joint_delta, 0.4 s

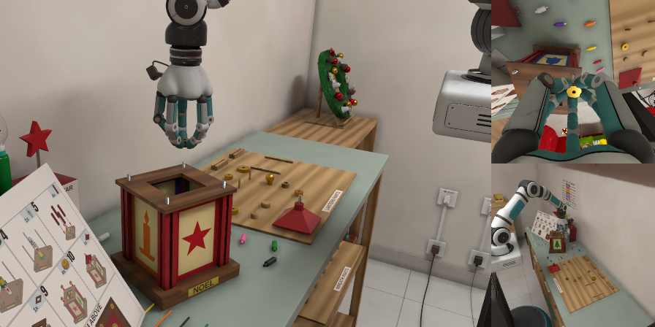R joints -30 47 80 0 53 -169, 609 315 246, 0 0 -100, -95 -32 0, 19, tips 0 -17 145, 17 -6 145, 10 15 145, -11 13 145, -16 -5 145. Torso joints 830. Base. Camera 155 1086 526, 36 -87 -34, -91 -40 6

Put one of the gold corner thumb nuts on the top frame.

R500506499500495500485t498512493i480508487m491482489r509485490l517506489 B500500500
